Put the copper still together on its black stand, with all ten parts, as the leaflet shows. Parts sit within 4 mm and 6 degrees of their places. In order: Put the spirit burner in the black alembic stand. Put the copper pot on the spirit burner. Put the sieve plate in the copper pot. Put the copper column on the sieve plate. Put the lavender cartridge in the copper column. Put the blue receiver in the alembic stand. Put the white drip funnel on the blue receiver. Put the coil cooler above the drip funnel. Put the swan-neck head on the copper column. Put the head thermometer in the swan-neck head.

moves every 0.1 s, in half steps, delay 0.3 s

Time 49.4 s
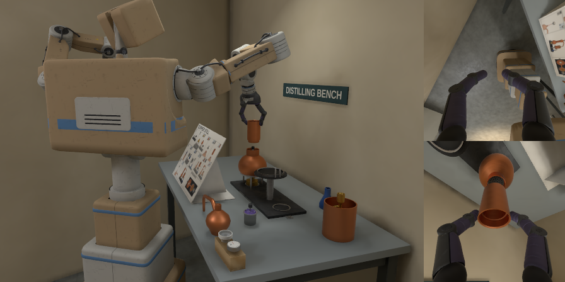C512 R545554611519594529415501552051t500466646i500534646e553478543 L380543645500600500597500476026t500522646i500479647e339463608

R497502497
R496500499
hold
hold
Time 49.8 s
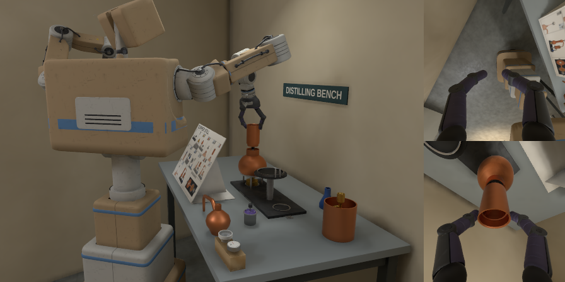C512 R545558611518594529415500552051t500466646i500534646e554480544 L380542645500600500597500476026t500522646i500479647e339463608

hold
R500498497
R501502499
R500506500
R499508499
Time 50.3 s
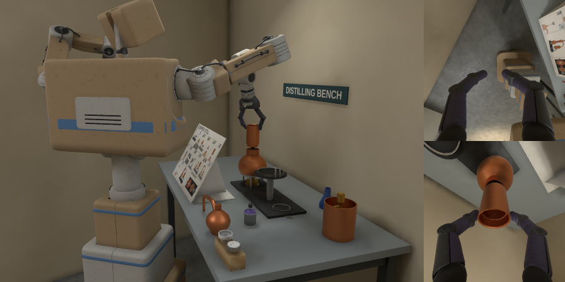C512 R544558611518594529415500552051t500466646i500534646e554480544 L380542645500600500597500476026t500522646i500479647e339463608

R499508499501500499500
R499508499
R497508497
R497508497
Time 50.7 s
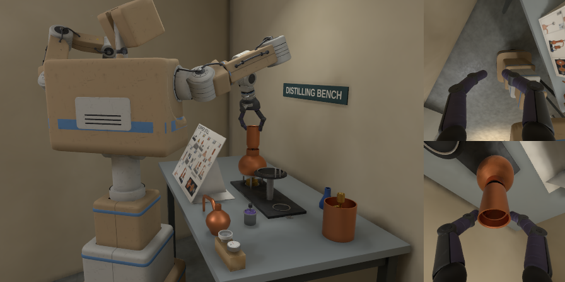C512 R545560611518594529415500552051t500466646i500534646e554481544 L380543645500600500597500476026t500522646i500479647e339463608

R499508499
R499508499
R500508497
R498506496
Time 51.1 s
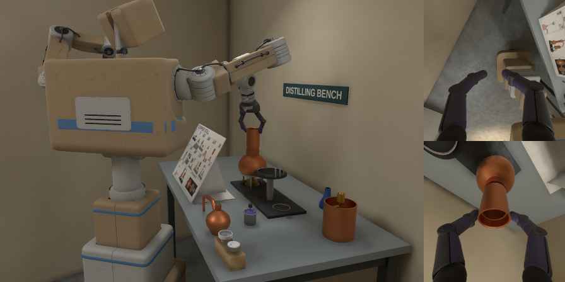C512 R545563611518594529415500552051t500466646i500534646e554482545 L380542645500600500597500476026t500522646i500479647e339463608

R497504497
R499496499
hold
R499496499
